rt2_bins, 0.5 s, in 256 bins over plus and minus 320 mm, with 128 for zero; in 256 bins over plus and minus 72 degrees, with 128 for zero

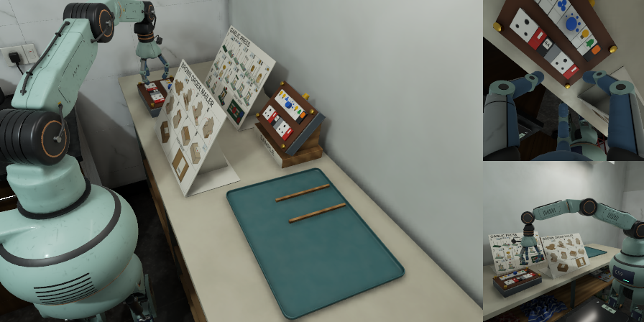R 610 -315 152, 0 0 -100, -92 -39 0, 70, tips 0 -43 147, 37 21 147, -37 21 147. Base. Camera -743 -241 792, 73 -24 -64, -32 -95 0

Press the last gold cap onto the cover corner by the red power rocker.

1 128 128 128 128 128 128 129 128 128 128 128 128 128 128 128 128 128 128 128
